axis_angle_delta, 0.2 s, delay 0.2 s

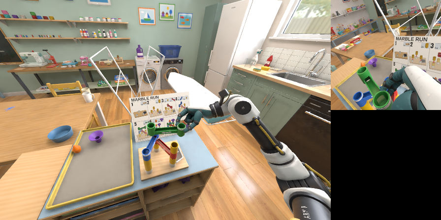R 427 -189 1086, -30 73 -61, 92 38 0, 29, tips 15 23 124, 23 67 126, 6 67 125, -10 43 56, -22 42 51. Base. Head -15 31. Camera 113 -28 1417, 79 -22 -58, -25 -97 1

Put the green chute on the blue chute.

position: -0.2 0.5 -0.2; rotation: 0.02 0.01 1.00 3.5; gripper: 1.4; thumb: 0.1 1.9 -0.5; index: 0.0 -1.0 -0.3; middle: 0.0 -0.8 -0.3; ring: 0.0 0.0 0.0; little: 0.0 0.0 0.0
base: 0.0 0.0 0.0
head: 0.4 0.0
